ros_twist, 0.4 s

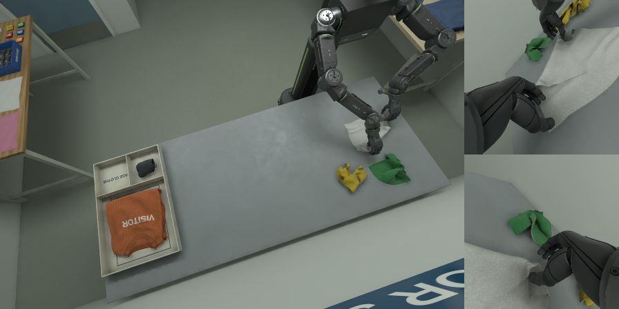R 712 -82 36, 17 2 -99, 98 10 17, 36, tips 13 15 105, 18 64 105, 3 64 105, -10 64 102, -23 65 92. L 544 92 34, 3 -1 -100, -99 14 -3, 36, tips 13 -15 104, 18 -63 105, 3 -64 106, -11 -64 102, -23 -66 92. Base. Camera 945 -894 1187, -35 3 -93, 28 96 -7

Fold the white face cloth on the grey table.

right_twist: {linear: {x: -0.040, y: -0.009, z: 0.081}, angular: {x: -0.01, y: 0.06, z: -0.04}}
right_gripper: {position: 0.036}
right_thumb: {thumb_x: 0.000, thumb_y: 0.000, thumb_z: 0.000}
right_index: {index_x: 0.000, index_y: 0.000, index_z: 0.000}
right_middle: {middle_x: 0.000, middle_y: 0.000, middle_z: 0.000}
right_ring: {ring_x: 0.000, ring_y: 0.000, ring_z: 0.000}
right_little: {little_x: 0.000, little_y: 0.000, little_z: 0.000}
left_twist: {linear: {x: 0.000, y: 0.000, z: 0.000}, angular: {x: 0.00, y: 0.00, z: 0.00}}
left_gripper: {position: 0.036}
left_thumb: {thumb_x: 0.000, thumb_y: 0.000, thumb_z: 0.000}
left_index: {index_x: 0.000, index_y: 0.000, index_z: 0.000}
left_middle: {middle_x: 0.000, middle_y: 0.000, middle_z: 0.000}
left_ring: {ring_x: 0.000, ring_y: 0.000, ring_z: 0.000}
left_little: {little_x: 0.000, little_y: 0.000, little_z: 0.000}
cmd_vel: {linear: {x: 0.000, y: 0.000}, angular: {z: 0.000}}
